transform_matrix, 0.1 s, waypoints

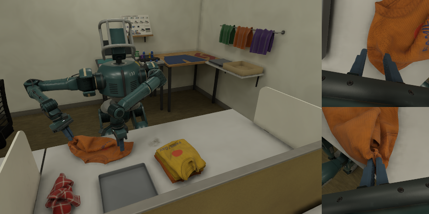R 301 -342 60, 26 33 -91, 77 -63 -1, 6. L 477 -100 65, -1 1 -100, -99 -17 1, 35. Base. Camera 1300 -179 706, -83 31 -46, 35 94 0
right matrix: 0.577 0.774 0.262 0.301 0.699 -0.633 0.333 -0.342 0.423 -0.008 -0.906 0.060; gripper: 0.006
left matrix: 0.167 -0.986 -0.007 0.477 -0.986 -0.167 0.006 -0.100 -0.007 0.006 -1.000 0.065; gripper: 0.035
base: 0.000 0.000 0.000

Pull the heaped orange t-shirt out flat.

right matrix: 0.576 0.774 0.262 0.301 0.699 -0.633 0.332 -0.342 0.423 -0.008 -0.906 0.061; gripper: 0.012
left matrix: 0.178 -0.984 -0.006 0.477 -0.984 -0.178 0.006 -0.099 -0.007 0.005 -1.000 0.065
